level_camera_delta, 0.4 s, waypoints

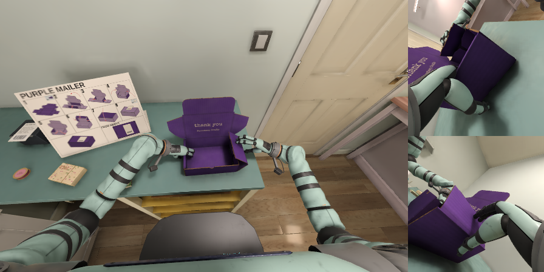R 168 501 331, -78 56 27, -53 -83 18, 66, tips 12 -1 105, 18 76 107, 3 78 105. L -86 563 317, 14 96 24, -98 17 -12, 39, tips 13 -14 105, 18 -65 105, 4 -66 105. Base. Head -3 49. Camera 581, 0 79 61, 100 0 0

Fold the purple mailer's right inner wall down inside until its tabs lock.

R469494503497496490484t500502499i500489498m500488500 L500508500501500501501t500500500i500500500m500500500 B500500500
